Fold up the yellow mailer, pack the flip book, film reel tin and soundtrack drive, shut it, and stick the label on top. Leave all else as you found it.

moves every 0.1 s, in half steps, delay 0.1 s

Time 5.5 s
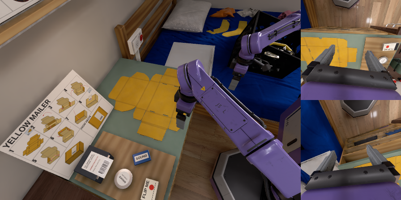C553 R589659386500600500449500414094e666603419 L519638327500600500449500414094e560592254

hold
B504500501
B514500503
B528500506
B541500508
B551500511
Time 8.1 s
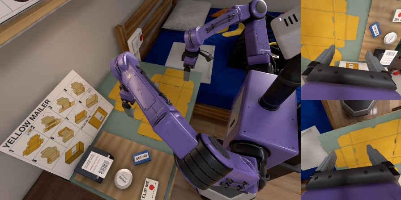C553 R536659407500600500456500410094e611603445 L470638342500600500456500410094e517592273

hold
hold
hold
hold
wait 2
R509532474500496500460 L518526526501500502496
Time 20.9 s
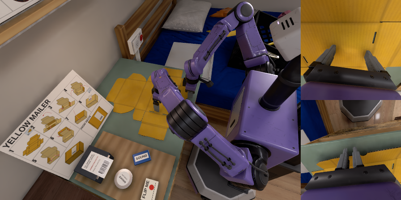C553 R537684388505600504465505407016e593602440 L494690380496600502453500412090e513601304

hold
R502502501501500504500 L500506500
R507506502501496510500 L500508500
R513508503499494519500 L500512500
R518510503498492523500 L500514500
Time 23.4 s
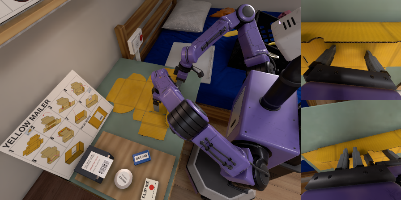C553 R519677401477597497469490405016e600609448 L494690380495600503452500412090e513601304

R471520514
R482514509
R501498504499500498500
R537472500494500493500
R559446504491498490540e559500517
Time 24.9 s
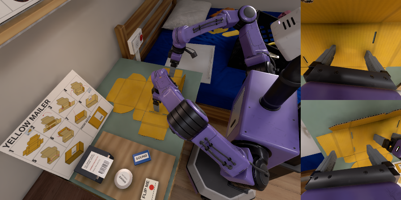C553 R515666421482598491470486406094e605612451 L494690380496600502452500412090e513601304

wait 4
R498502501
hold
hold
R496504501
hold
hold
R457516518501500496500e459506493 L532510512502490506500
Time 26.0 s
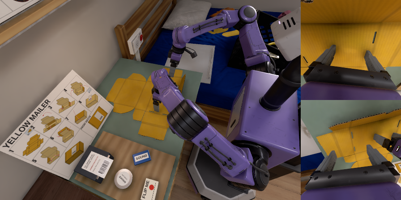C553 R515666421482598492469486406094e605612451 L494690380496600502452500412090e513601304

R416528534502502491500e417506480 L566496521505480509500
R384540547503502489500e385512468 L601494534505472511500
R375542552505502488500e371518455 L614494537505472511500
R373542550505502488500e364530445 L613494516505482511500
R370544549505504488500e361544435 L603496490505496509500
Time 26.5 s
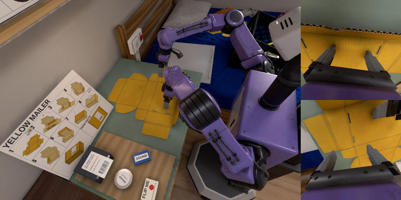C553 R498671428488599493468490406094e590613447 L508689385489599504465500407090e522596308

R378560545504502486500e361564427 L593500468504508507500
R394574538502502485500 L586502459502514508500
R430576526500500485500 L570502462502512506500
R463566515499500488500 L548500470502510506500
R485544506 L495498481506506513500e520486482
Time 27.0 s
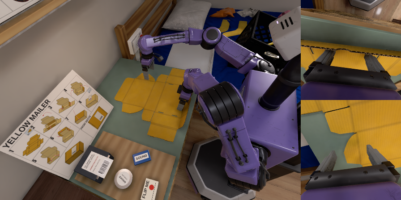C553 R478683436499600494466494406094e563625433 L525689379484598507461500408090e533588306

R494524502 L447496488511504524500e519488486
L419496492514502534500e521488488
L417496492517500537500e527486492
L431496490517500539500e537486498
L447496490518500541500e551484504
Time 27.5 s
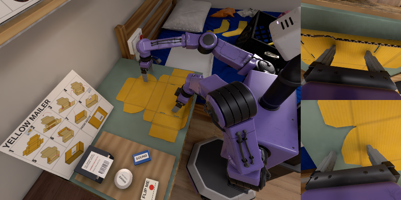C553 R477687436502600494466495406094e559630430 L515688377467593515459500409090e538585303

L459496489518500541500e566486513
L468498488517500539500e572490519
L477506492512500528500e552496521
L488516495e524504520
L495526497e502508520
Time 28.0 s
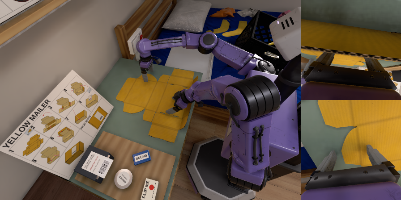C553 R477687436501600494466495406094e559630430 L508688375446580525459500409090e549582305

L495534497e491510519
Le488510518
L495536497
hold
hold
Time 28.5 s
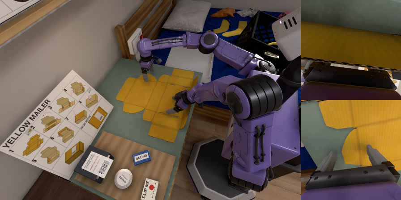C553 R477687436501600494466495406094e559629430 L508688375442578526459500409090e549583306

hold
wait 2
R492504502
hold
R492506502
hold
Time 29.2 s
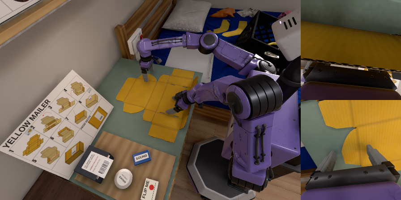C553 R477687436501600494466495406094e559630430 L508688375442577526459500409090e549583306

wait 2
R487504499499496498500 L495532497e482508511
R481504497499490498500 L495530497e475510507
R478506496500488500500 Le475508507
R481506497500490500500
R487514497500494500500
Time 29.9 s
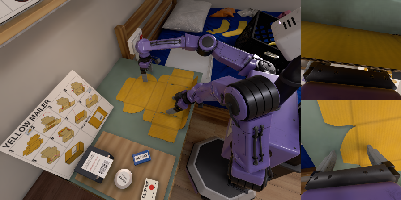C553 R475687436502600494469495405094e557632427 L508688375443578526459500409090e547583305

R488524495
R490526494
R492520492
R491512490
R489510484
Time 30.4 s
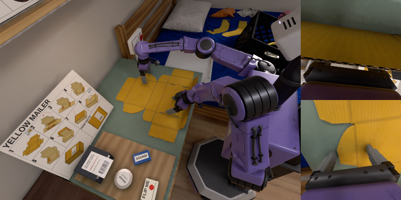C553 R474690435502600494472495404094e555634426 L508688375443578526459500409090e547583305

R489508484
R490506486
R492502492499500504500
R494500493501500510500
R494496493500500516500
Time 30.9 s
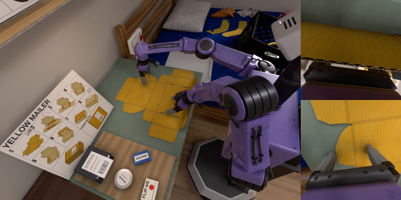C553 R473690434501600496471496404094e555633425 L508688375443578526459500409090e547583305

R494494493502502520500
R492494494500506523500
R490496494500510523500
R488498495500514521500
R486496496497518519500
